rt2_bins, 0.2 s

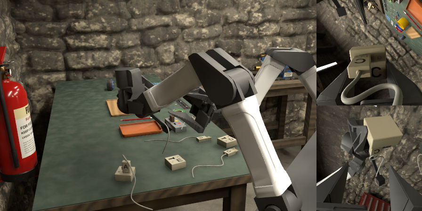R 491 83 1054, 30 93 23, 31 13 -94, 75. L 563 106 1064, 47 -88 -5, 53 33 -78, 54. Camera -67 871 1357, 59 -74 -31, -79 -62 -3

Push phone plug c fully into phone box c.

0 126 116 129 131 162 108 1 127 129 115 159 109 114 104
